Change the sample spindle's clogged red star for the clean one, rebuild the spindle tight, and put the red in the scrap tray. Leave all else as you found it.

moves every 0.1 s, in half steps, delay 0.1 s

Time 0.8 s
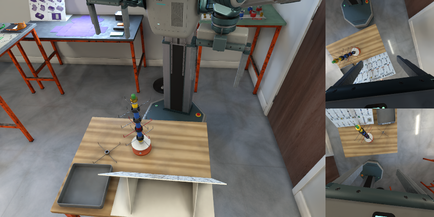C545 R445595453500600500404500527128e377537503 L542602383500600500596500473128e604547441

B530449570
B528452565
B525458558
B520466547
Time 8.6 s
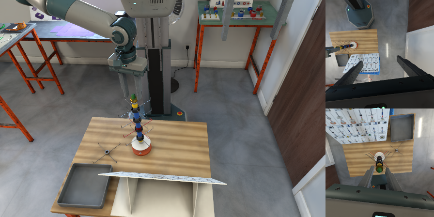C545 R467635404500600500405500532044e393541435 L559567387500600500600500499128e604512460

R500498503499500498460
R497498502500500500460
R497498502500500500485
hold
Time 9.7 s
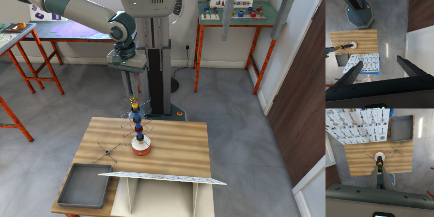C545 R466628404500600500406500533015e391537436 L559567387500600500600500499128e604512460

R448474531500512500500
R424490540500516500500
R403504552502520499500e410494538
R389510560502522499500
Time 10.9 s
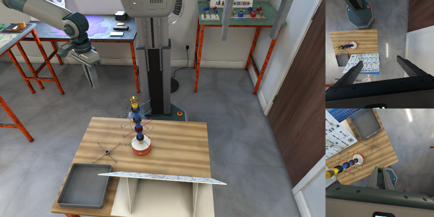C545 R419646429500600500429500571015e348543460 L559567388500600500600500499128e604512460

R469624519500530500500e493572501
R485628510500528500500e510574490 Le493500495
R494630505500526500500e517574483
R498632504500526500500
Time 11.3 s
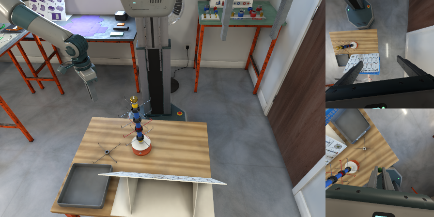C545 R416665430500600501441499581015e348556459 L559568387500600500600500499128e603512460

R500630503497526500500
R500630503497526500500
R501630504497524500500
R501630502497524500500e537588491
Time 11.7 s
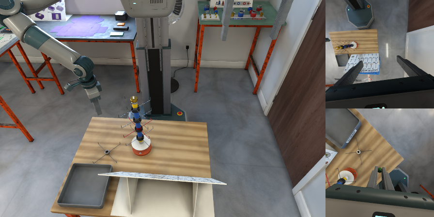C545 R415691430500600501456499590015e352571457 L559567387500600500600500499128e603512460

R501628502497524500500e539584492
R501620502500522500500
R500602503500518500500
R500578503498512501500
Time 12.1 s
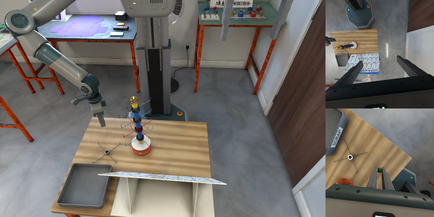C545 R416710430500600501466499594015e358585456 L559568387500600500600500499128e603512460

R500558503497508500500
R500544503
R501538502
R500534500
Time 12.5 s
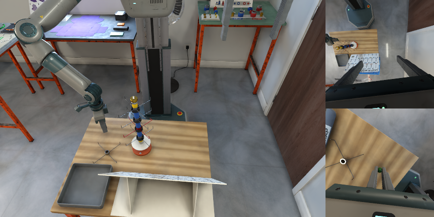C545 R416720430500600500469500595015e361592457 L559567388500600500600500499128e603512460

R500524500
hold
hold
hold
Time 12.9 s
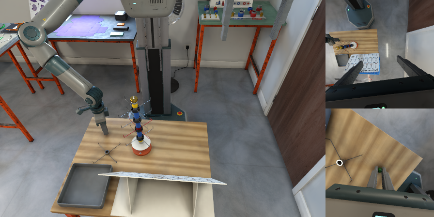C545 R416722430500600500469500595015e362594457 L559567387500600500600500499128e603512460

hold
hold
R501498502
hold
hold
R501498502500502500529
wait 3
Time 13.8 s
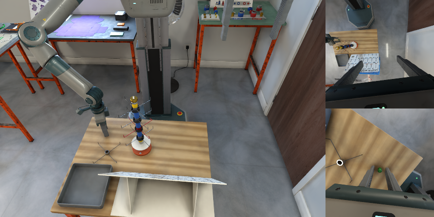C545 R416722430500600500470500595044e363594457 L559567387500600500600500499128e603512460

R500484503
R500460503
R498426501500506500500e476452496
R498396501500514500500e466436499
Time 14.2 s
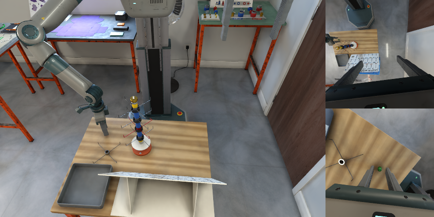C545 R416714430500600500472500596044e360590457 L559567387500600500600500499128e603512460

R500376503500524500500e458424502
R500366503500534500500
R500362503500540500500
R500360503503542500500
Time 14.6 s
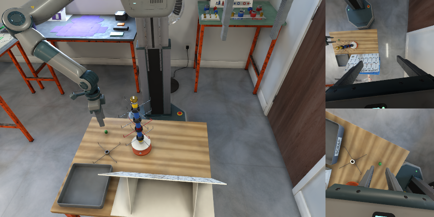C545 R416691430500600499491501600044e352578459 L559567388500600500600500499128e604512460

R500360503503542500500
R500360503503542500500e469426512
R498360504500542500500e474428513
R498360504500542500500e477428513
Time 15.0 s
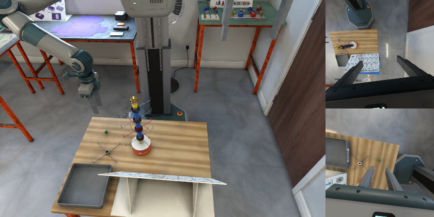C545 R416667430500600499517501599044e346565462 L559567387500600500600500499128e603512460

R502360503501544502500e482428509
R507362499503544500500
R519368492503546500500
R532378485502546499500
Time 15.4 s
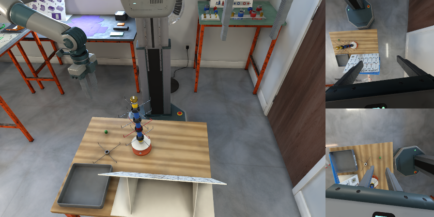C545 R418644429500600499542500591044e343553464 L559567388500600500600500499128e603512460

R548394477500548500500
R563410470500548500500e554452452
R580426462501548502500
R596444454503548500500
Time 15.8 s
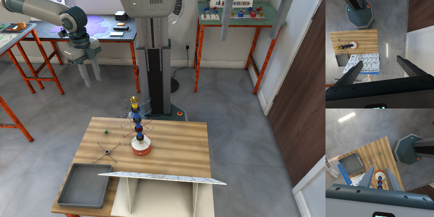C545 R429629423500600500566500575044e350545457 L559567388500600500600500499128e603512460

R608460447500546500500
R616476440500544500500
R621484439500544500500
R622490438499542498500e623496433
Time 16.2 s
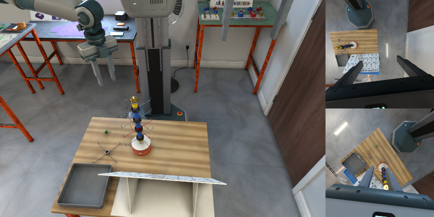C545 R446625414500600501582500557044e368542445 L559567387500600500600500499128e603512460

R613496443499538498500
R598504453497534500500
R574522464497526500500
R548546477497518500500
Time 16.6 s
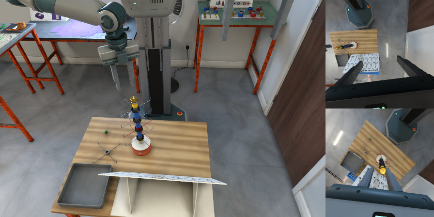C545 R466627405499600501593500537044e387543436 L560568387500600500600500499128e604512460

R526564487
R509574495499504498500
R502562499
R498538501
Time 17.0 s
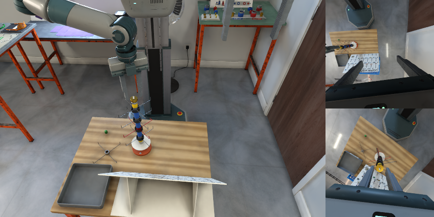C545 R468638404500600501594500534044e391550435 L559567387500600500600500499128e604512460

hold
hold
R498500504499500498460
R498498504500500500460
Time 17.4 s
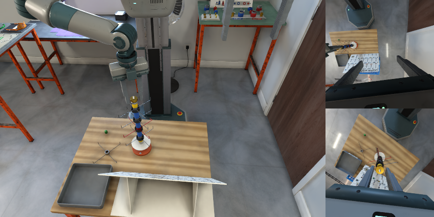C545 R468640404500600500594500534029e391551435 L559567388500600500600500499128e604512460

R498498504500500500471
hold
hold
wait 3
R498498504500456500500
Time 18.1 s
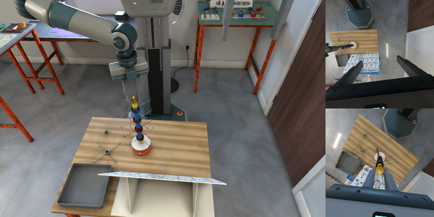C545 R468640404500600500594500534029e391551435 L559568387500600500600500499128e604512460

R498498504500414500500
R498498504500382500500e504498499
R498498504500374500500
R497498502500372500500
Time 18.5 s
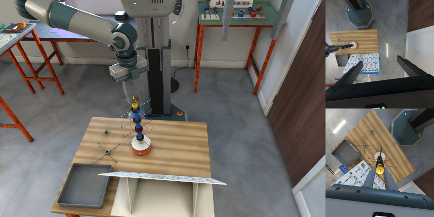C545 R468640404500600500567500575029e391551434 L560568387500600500600500499128e604512460

R497498502500370500500
R497498502500370500500
R496498501500370500500
R497498500500370500500e506504498
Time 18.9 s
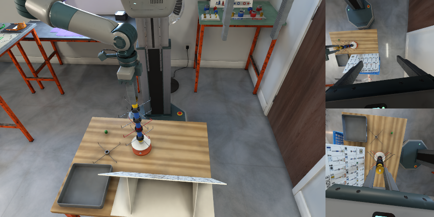C545 R468639404500600500486500599029e391552435 L560567388500600500600500499128e603512460

R497498500500370500500
R497498500500370500500
R497498500500372500500
R497498500500372500500e503498500
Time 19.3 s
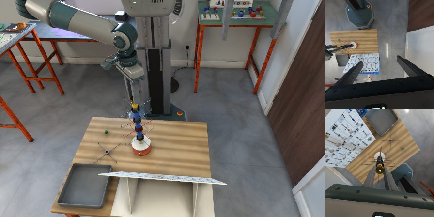C545 R468639404500600500421500561029e391552435 L559567388500600500600500499128e604512460

R499498498500370500500
R499498498500370500500
R499498498499370498500
R499498498499370498500
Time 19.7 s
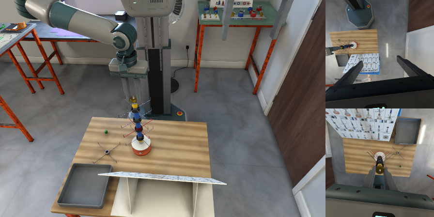C545 R468639404500600501401500488029e391552435 L559567388500600500600500499128e604512460

R500498497499370498500
R500498497499370498500
R500498497499378498500e502500499
R502498499499414498500
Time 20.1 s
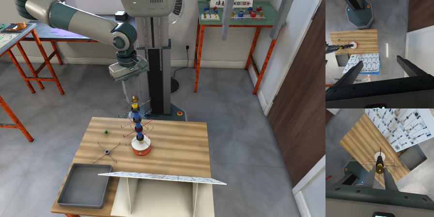C545 R467639404500600500430500428029e391552435 L559567388500600500600500499128e604512460

hold
R502498499499484498500
hold
hold
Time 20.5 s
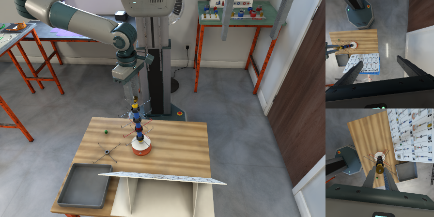C545 R467639404499600500454500411029e391551435 L559567388500600500600500499128e604512460

hold
R500498503500500500500
hold
hold
hold
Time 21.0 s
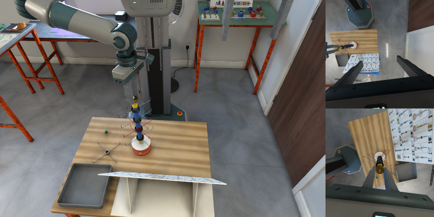C545 R467639404499600500454500411029e391551435 L559567387500600500600500499128e604512460

hold
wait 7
R500498503500500500510
R500498503500500500509
hold
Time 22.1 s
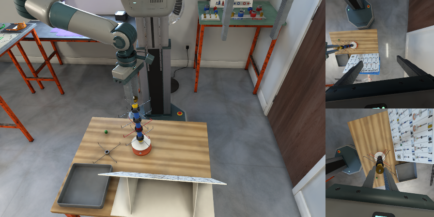C545 R468639404499600500454500411038e391551435 L559567387500600500600500499128e604511460

R497498502
R497498502500504500500
R498498501499540498500
R500498500499580498500
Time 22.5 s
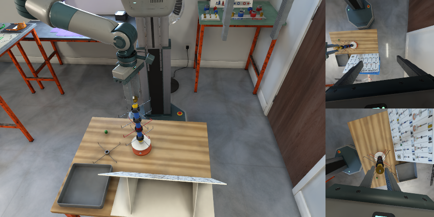C545 R468639404499600500449500414038e391551435 L559567387500600500600500499128e604512460

R500500500499614498500
R500498500500630500500
R498498501500636500500e506502498
R498498501500638500500
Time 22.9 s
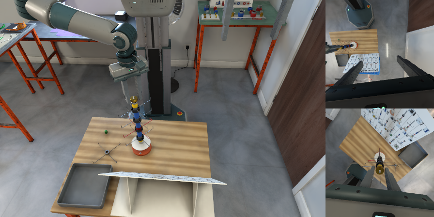C545 R468639404500600500402500480038e391552435 L559567387500600500600500499128e604511460

R497498502500638500500
R497498502499640498500
R497498502499640498500e502502499
R497498502500640500500
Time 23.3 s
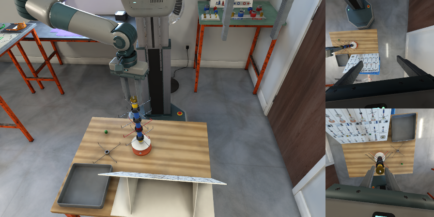C545 R468639404500600500413500550038e391552435 L559568387500600500600500499128e604511460

R500498503500640500500
R500498503500640500500
R500498503500638500500
R497498502499638498500e502500499
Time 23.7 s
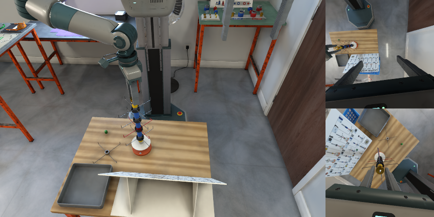C545 R468639404500600500489500599038e391552435 L559567387500600500600500499128e604512460

R497498502499640498500
R497498502500640500500
R500498503500640500500
R500498503500640500500
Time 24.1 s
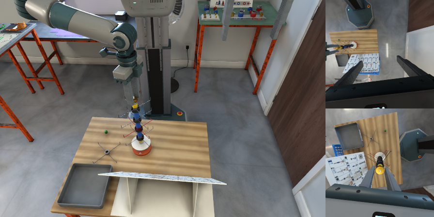C545 R468639404500600500566500575038e391552435 L559567387500600500600500499128e604511460

R500500503500640500500e500500500
R497500502500638500500
R497498502500638500500
R497498502500640500500
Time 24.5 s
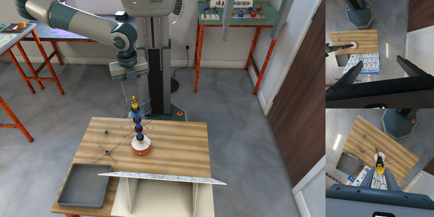C545 R468639404500600500600500501038e391552435 L559567387500600500600500499128e604512460

R498498501500640500500
R498498501500640500500
R500498503500640500500e506500498
R498498504500640500500
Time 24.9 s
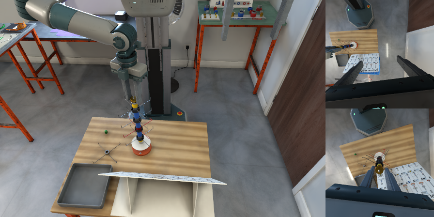C545 R468639404500600500568500426038e391553435 L559567387500600500600500499128e604512460

R498498504500638500500
R497498502500638500500
R497498502500606500500
R497498502500562500500
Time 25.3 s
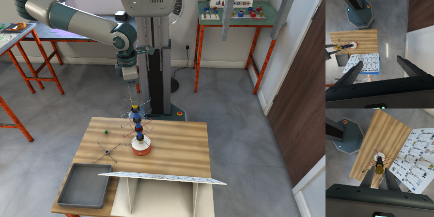C545 R468639404500600500506500400038e390552435 L559567387500600500600500499128e604512460

hold
R500498503500506500462
hold
R498498501
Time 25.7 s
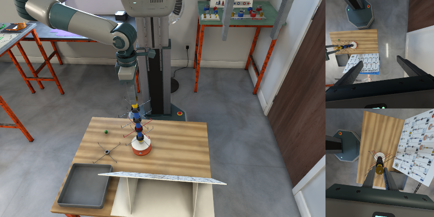C545 R468639404500600500496500400029e390553435 L559567388500600500600500499128e604512460

hold
R498498501500498500500
R498498501500466500500
R498498501500422500500
R498498501498384501500e506496498
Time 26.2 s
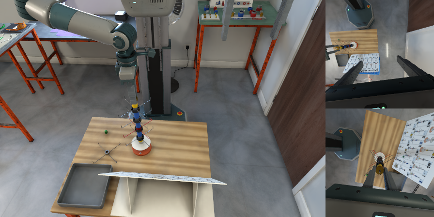C545 R468639404500600500514500401029e390553435 L559567388500600500600500499128e604512460

R498498501500366500500
R498498501500362500500
R498498501499360498500
R498498501499360498500
